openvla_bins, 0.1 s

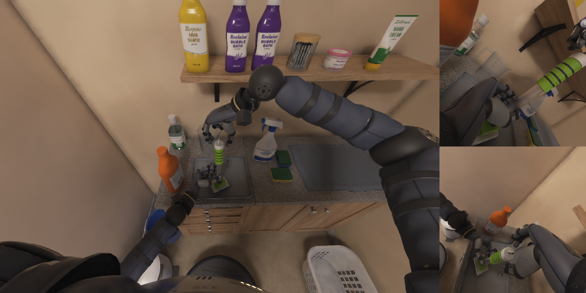R -3 -18 474, 1 69 73, -93 -26 25, 40, tips 15 19 124, 24 74 126, 6 74 126, -10 41 65, -22 40 58. L -6 110 613, 94 -25 22, 33 73 -60, 16, tips 15 -31 124, 21 -63 125, 4 -62 125, -13 -62 122, -28 -59 109. Base. Head 8 47. Camera 1522, 0 -68 -74

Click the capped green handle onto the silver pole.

128 127 127 128 128 128 106 128 128 128 128 128 128 128 128 128 128 128 128 128 128 128 128 128 128 128 128 128 4 128 128 128 128 128 128 128 128 128 128 128 128 128 128 128 128 128 128 128 128
